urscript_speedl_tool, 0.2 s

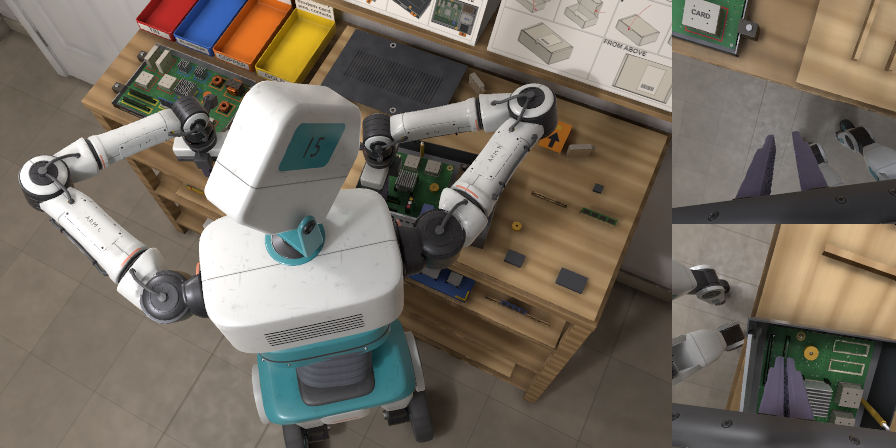R -29 1399 767, 0 100 1, 33 0 94, 3. L -402 1340 792, 0 100 0, 100 0 -7, 26. Base. Camera 1448, -9 89 44, 100 10 0

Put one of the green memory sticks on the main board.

speedl(in_tool([-0.009, -0.004, 0.044, 0.00, 0.00, 0.00]), a=5) # right
rq_move(255) # right
speedl(in_tool([0.000, 0.000, 0.000, 0.00, 0.00, 0.00]), a=5) # left
rq_move(204) # left
set_base([0.000, 0.000, 0.00])
